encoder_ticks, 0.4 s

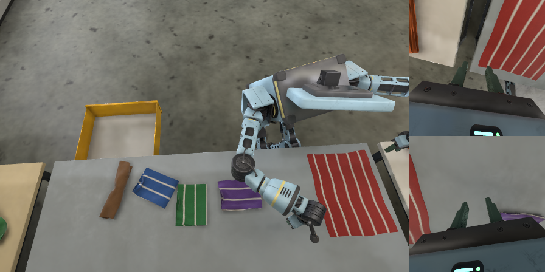R joints 135 39 -92 79 95 -98 32, 606 -276 910, 0 -4 -100, 14 -99 4, 40. L joints 139 64 -86 113 105 -102 43, 455 314 943, -2 -4 -100, -16 -99 5, 41. Torso joints 296. Base. Camera 613 -642 2000, -44 9 -89, 29 95 -5
3581,2497,1002,2949,3132,932,2411,40,3627,2773,1067,3338,3248,891,2533,41,296,0,0,2048

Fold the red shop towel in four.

3564,2444,1013,2906,3123,942,2271,40,3625,2712,1055,3411,3249,937,2844,41,296,0,0,2048
